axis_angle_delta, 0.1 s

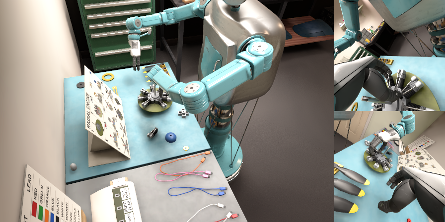R 455 -241 112, 0 0 -100, 26 97 0, 52, tips 15 13 124, 21 80 126, 4 80 125. L 362 -40 77, 4 -10 -99, 49 87 -7, 53, tips 15 -12 124, 21 -80 126, 4 -80 125. Base. Camera 627 930 962, -20 -66 -72, -96 27 2

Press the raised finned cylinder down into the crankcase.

right position: 0.0 0.0 0.0; thumb: 0.0 0.0 0.0; index: 0.0 0.1 0.0; middle: 0.0 -0.1 0.0
left position: 0.0 0.0 -0.5; rotation: -0.65 0.74 -0.15 0.3; gripper: 5.1; thumb: 0.0 -0.2 0.1; index: 0.0 0.0 0.0; middle: 0.0 0.0 0.0
base: 0.0 0.0 0.0
